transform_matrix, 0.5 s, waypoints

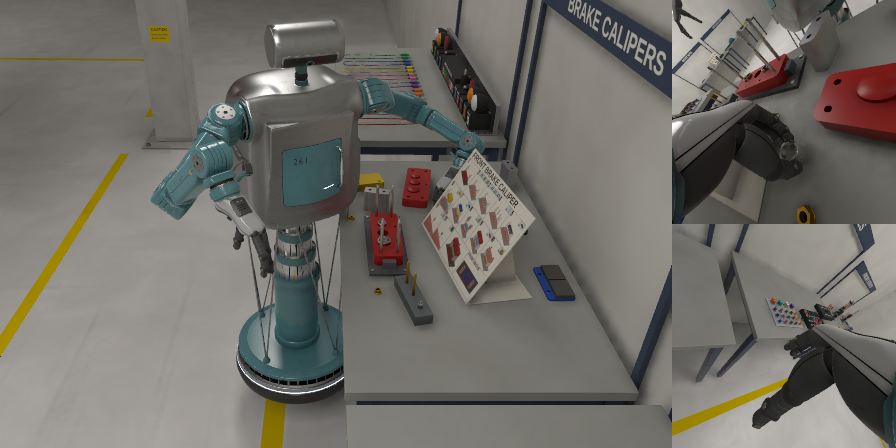R 584 -386 318, 0 0 -100, 98 18 0, 96, tips 15 -12 123, 21 106 124, 4 106 125. L 234 445 31, 0 1 -100, -27 96 1, 29, tips 15 -21 124, 24 -65 126, 7 -65 126. Base. Camera 1601 -780 1074, -73 43 -53, 50 87 1
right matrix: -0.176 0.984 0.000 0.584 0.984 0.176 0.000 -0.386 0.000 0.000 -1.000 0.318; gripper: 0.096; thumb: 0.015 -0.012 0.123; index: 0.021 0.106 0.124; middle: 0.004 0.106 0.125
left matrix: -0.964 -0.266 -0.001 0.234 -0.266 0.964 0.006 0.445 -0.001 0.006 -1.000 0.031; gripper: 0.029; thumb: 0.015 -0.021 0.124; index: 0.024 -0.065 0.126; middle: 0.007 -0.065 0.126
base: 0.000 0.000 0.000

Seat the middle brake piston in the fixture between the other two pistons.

right matrix: -0.176 0.984 0.000 0.583 0.984 0.176 0.000 -0.386 0.000 0.000 -1.000 0.318
left matrix: -0.964 -0.266 -0.001 0.234 -0.266 0.964 0.006 0.444 -0.001 0.006 -1.000 0.041; gripper: 0.012; thumb: 0.016 -0.037 0.122; index: 0.023 -0.056 0.124; middle: 0.007 -0.062 0.123
